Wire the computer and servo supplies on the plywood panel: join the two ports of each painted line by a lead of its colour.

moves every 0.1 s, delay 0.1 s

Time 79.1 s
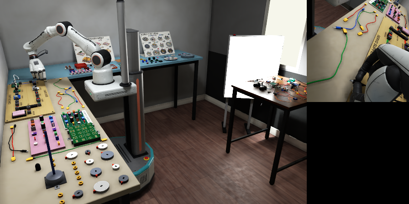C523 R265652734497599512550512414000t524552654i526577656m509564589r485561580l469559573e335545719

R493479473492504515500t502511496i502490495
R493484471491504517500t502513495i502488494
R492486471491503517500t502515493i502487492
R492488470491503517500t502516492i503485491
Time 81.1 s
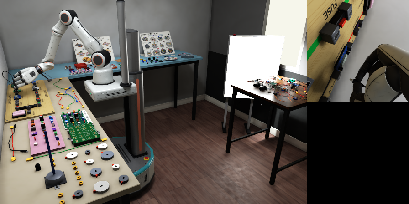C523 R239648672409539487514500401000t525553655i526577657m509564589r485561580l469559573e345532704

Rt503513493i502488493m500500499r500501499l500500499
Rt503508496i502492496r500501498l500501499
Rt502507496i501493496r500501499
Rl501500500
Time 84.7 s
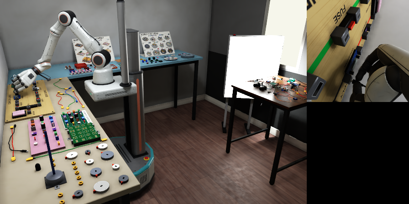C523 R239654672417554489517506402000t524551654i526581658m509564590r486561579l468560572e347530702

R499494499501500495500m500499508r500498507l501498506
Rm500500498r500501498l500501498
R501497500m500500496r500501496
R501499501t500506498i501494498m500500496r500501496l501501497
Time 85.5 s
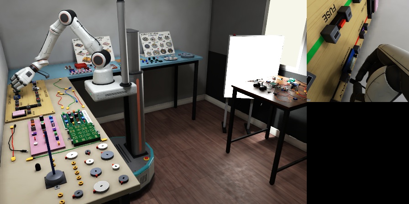C523 R238653672419558489518507402000t523553655i526578657m509562594r486559584l470558576e347530702

R501505500i502492496
R501506500t503510495i502491495
R501506500i502490495m500500501l501500500
Rt503511494i502489494l501499501
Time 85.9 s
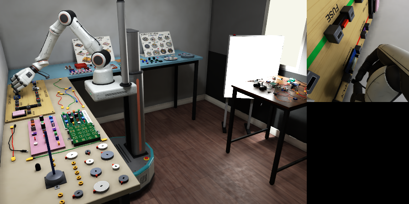C523 R238654672419558489518507402000t524552655i526579658m509563592r486560583l469558575e346531702

Rt502512494
Ri502488494
Rt502513493i502488493
hold
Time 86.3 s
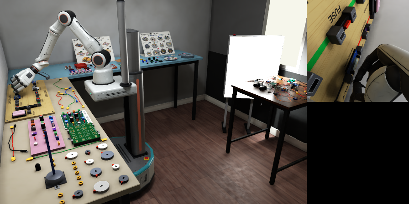C523 R239655672420558489518507402000t525552655i527579657m509563593r486560583l470558576e346531702

Rt502514493i502487493l500501499
hold
Rt502515492i502486492m500500499r499501499
hold
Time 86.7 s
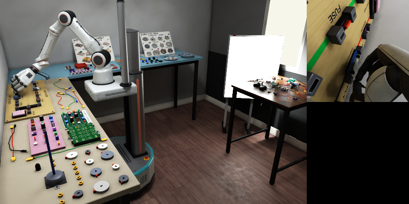C523 R238655672420558489518507402000t525552655i526579657m509563593r486560583l469559575e346531702

Rt502517491i503485491m500500498r500501499l500500499
hold
R501499500t502518491i503484491r500500498
R501496500t502518490i503483490m500501499l501500499
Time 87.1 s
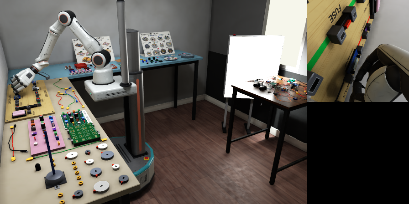C523 R238655672420558489518507402000t525553655i526579657m509563591r486561582l469559574e346531702

R501493500500500501500t502517491i503484491m500501498r500501498l501501499
R502494499499499507500t501512494i501488494m500501498r500501498l500501498
R503498500498499515500t501509495i499490494m500500498
R504501501497499518500
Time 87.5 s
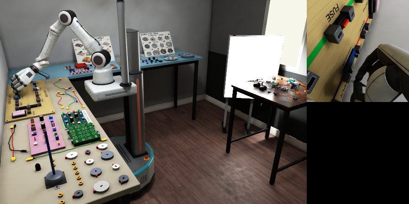C523 R239653672414550488518507402000t523554654i526579659m509564589r486561579l468560572e346531703

R503500501497500517500t503511494i503488492
R501499501499500512500t503513494i503486492
R501500500500500505500t503514493i503485491
R501499500i502486491
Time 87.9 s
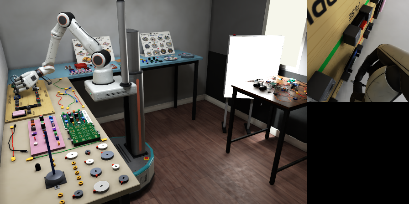C523 R239652672407534486517507402000t524553654i527579658m509564588r486561579l468560572e343534705

Rt502509496i501490494r499501499
R501499500499500500500t501508496i500491494
R502500500496501499500t502508496
R502500501493503498500
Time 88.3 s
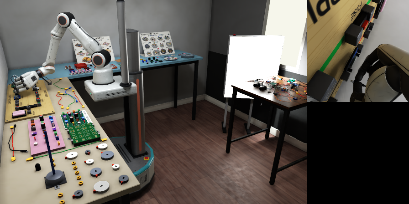C523 R239652672407534486517506402000t524553655i526579658m509564588r485562579l468560572e342534705

R502500501491503498500
R502499501491503498500t502511495i502490494r500500501l501500501
R502500501491503498500t502513494i503488494
R503500500492503498500t502514493i503486492
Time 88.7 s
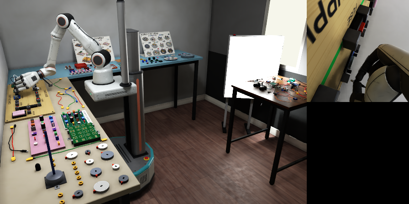C523 R239652673408536486512492401000t525553655i526579658m509564588r485561579l468560572e340536706

R502501500495502499500t502516492i503485491
R501502500t502517491i502483490
R501504500t503516491i502484490r500500499
R501504500t502511494i500488493l500500499
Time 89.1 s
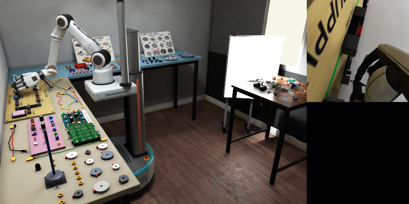C523 R240654673408537486509486401000t524554654i529579658m509564588r486561580l469560572e339538707

Rt502508496i499491495
R501501500
Rl501500500
Ri500491494
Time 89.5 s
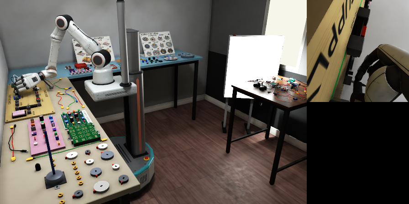C523 R240655673408537486510486401000t524553654i527579658m509564588r486561579l468560572e338538707

hold
R501500500500500499500
R501500500500500497500
R502501500500500496500
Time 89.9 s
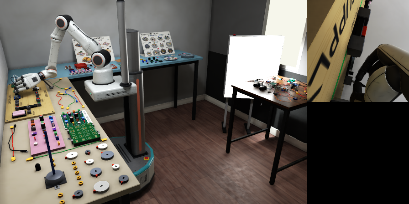C523 R240655673409538486509486401000t524553654i526579658m509564588r486561579l468560572e339538707

R503501500501499495500t502510495i502489494
R503501500501499494500t503512494i503487493
R501500501500499494500t502508496i502491495
R501500500500499495500
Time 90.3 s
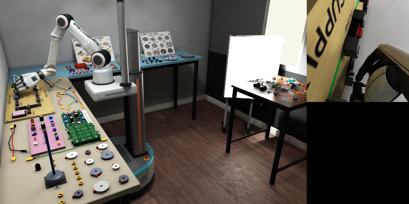C523 R241656673413546485510486401000t525553654i527579658m509564588r486561579l468560572e340536706

hold
Rt502509496i502490494
hold
Rt502511495i502488493
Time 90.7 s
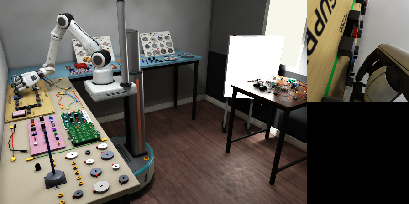C523 R241656673414548485510486401000t525553654i527579658m509564588r486561579l468560572e341536706

Rt501506497i501493496
Rt500501500i500499500
R500497500500500499500t500499500i500501500
R498494500500499497500t500498500i499502500
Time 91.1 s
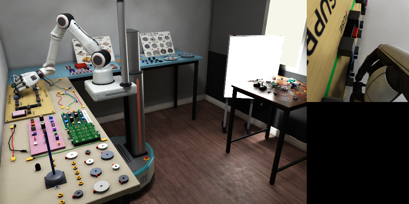C523 R241656673414548485509486401000t525553654i527579658m509564588r486561579l468560572e341535706

R496491500500499495500t500497500i499503500
R496491500501499495500t500497500i499504500m500500501r500500501l500500501
R497491500501499495500t500506500i501493499m499498517r500496515l502496513
R497493500500499495500t500506500i501493499
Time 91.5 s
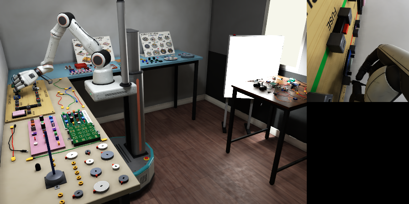C523 R239653673418554484510486401002t525550655i526582658m509564589r486561580l468559572e343533705

R498494500500500496500i501493499
R499496500500500498500t500503498i500496497
R501498500t501509494i502490493m500500497r500500497l500500498
R502501500t502516491i503485490m501500495r500500496l501500496
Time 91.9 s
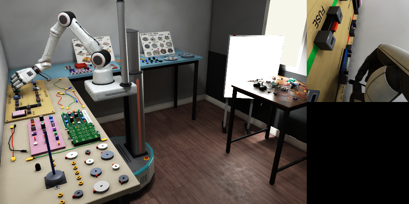C523 R238652673420558484510486402000t524553655i526578658m508562605r486557594l470556584e344532705

R502503499t503518490i504483489r500500496
R502505499t502519490m500500495r500500496l501501496
R502506500t503519490m500500496r500500496l501501496
R502507500m500500496r500501496
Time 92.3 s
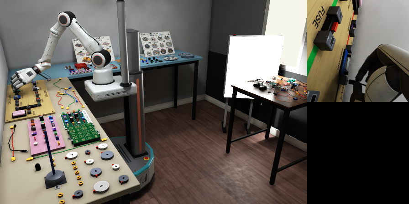C523 R239652672420558483510486402000t524553655i526578657m509562598r486557588l470556579e344533705

R501508500m500500496r500501496l500501497
R501509500i504482489m500500496r500501496l500501497
R502509500m500500496r500501496l500501497
Rm500501496r500501497l500501497
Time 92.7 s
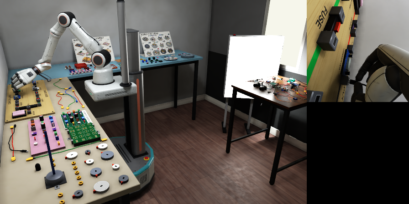C523 R239653672420558483510486402000t522554655i526579658m509562593r486558583l470558575e343533705

hold
Rt506517491m500502498r499502498l500501498
hold
hold
R503505499
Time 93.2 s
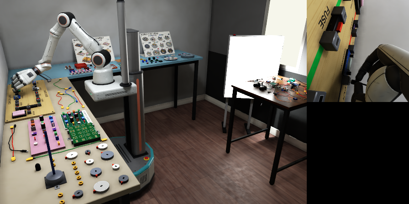C523 R239654672420558484510486402000t521554654i526579658m509564589r486560580l469559572e343534705

R504506499
R504507499
R504507499
hold
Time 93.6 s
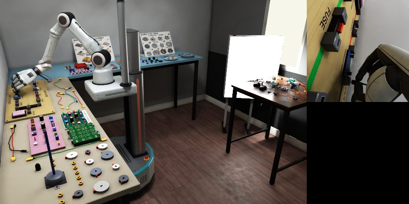C523 R239654672420558484510486402000t522554654i526579658m509564589r486560580l469559572e343534705

R503505499
Rt507518491r500502499
hold
hold
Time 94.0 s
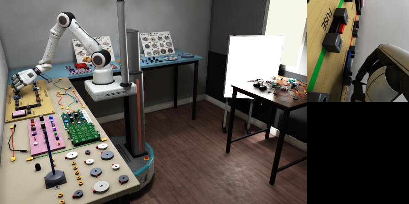C523 R239654672420558484510486402000t523554655i526579658m509564589r486561579l469559572e343534705

R503505499
R504506499
R504506499
R504505499
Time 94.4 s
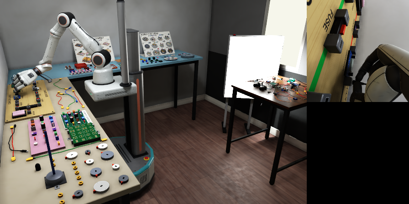C523 R240655673420558484510486402000t524553655i526578658m509564589r486561579l469559572e343534705

hold
R503503499
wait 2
R503502500t502511495i502489494
R502501500500500500500t500502499i500498499
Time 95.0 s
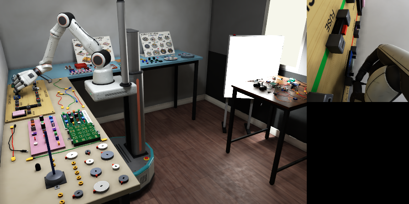C523 R240656673420558484510486402000t524553655i526579658m509564589r486561579l469559572e343534706

Rt500499500i500501500
Rt500498500i500502500
Rt501497500i500503500
Rt500497500
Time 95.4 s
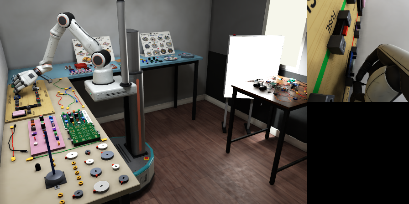C523 R240656673420558484510486402000t524552655i526581658m509564589r486561579l469559572e342534706

Rt500495500i499506500m500499505r500499502l500499502
Rt500497500i499505499m500498510r500497509l501497507
Rm500497511r500498506l501498505
R502498501m499500509r500496506l500500506
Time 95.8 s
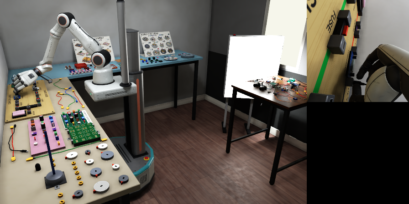C523 R240656673420558484510486402005t524547655i525587657m509561600r486559586l469557577e342534706

R509494502t500494500i499505500m499500503r500497505l501499505
R517489504m500500503l501499506
R524484508500499500500m500500503r500500503
R528482511i500501499r500501502
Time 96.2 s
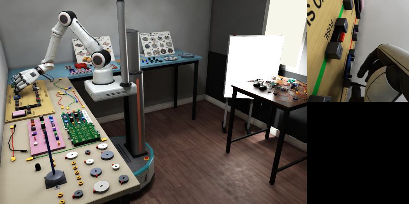C523 R248651675420558483510486402013t524542655i524591657m509561604r486556591l470556584e348530706

R531480514r500501502l500500501
R535479516501500499500r500501502
R537482519
R539486520
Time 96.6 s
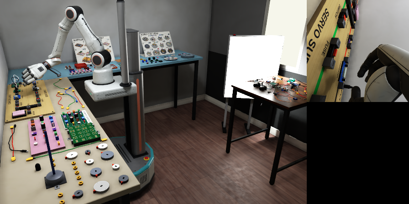C523 R263643683420558484510486401014t524541655i524592656m509562605r486557593l469556584e361522707

R537486519499500500500
R534485517
R529487515
R523490512
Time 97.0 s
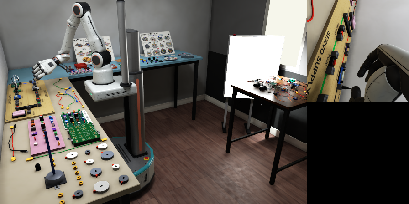C523 R276638690420558483510485402014t524541655i524592656m509562605r486557593l469556584e374517708

R513494507
hold
hold
hold
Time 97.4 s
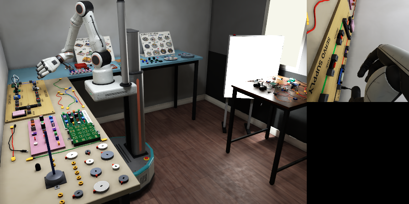C523 R279636692420558483510486402014t524541655i524592656m509562605r486557593l469556584e377516707

hold
hold
B497496500
B490487500
R501499501 B480475500
